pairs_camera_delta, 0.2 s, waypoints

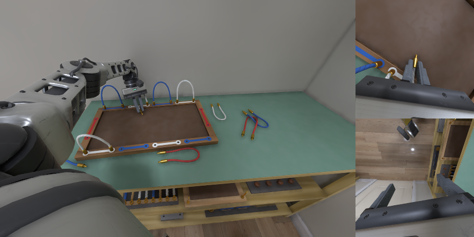R 387 210 131, 0 75 66, -34 -62 70, 110. L -197 -48 695, 18 90 39, -85 34 -39, 12. Base. Head 35 41. Camera 1298, 0 -75 -66

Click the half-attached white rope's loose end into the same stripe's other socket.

R: position x=+0 y=+0 z=+1 rotation rx=+0.2 ry=-0.2 rz=+0.0 | L: position x=+0 y=+0 z=+0 rotation rx=+0.0 ry=-0.4 rz=-0.3 grip=-12 | base forward=+0 left=+0 turn_left=+0.0 | head pan=-0.5 tilt=-0.1
